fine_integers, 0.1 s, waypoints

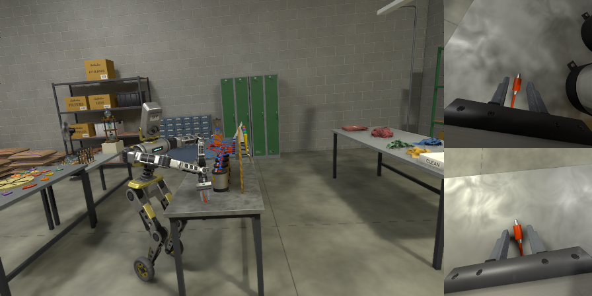R 542 -5 760, 33 -37 -87, -76 -66 -1, 36. L 224 393 779, -32 38 -86, 77 64 0, 36. Base. Camera 1625 -1367 1500, -54 81 -21, 84 54 -7
54238,-452,75961,25891,-11843,6971,3600,22438,39325,77873,-11181,-24003,-2985,3605,0,0,0

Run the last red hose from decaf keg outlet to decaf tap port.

54211,-488,75802,25864,-11784,6890,3600,22491,39316,77336,-11408,-23931,-3064,3605,5,1,-2
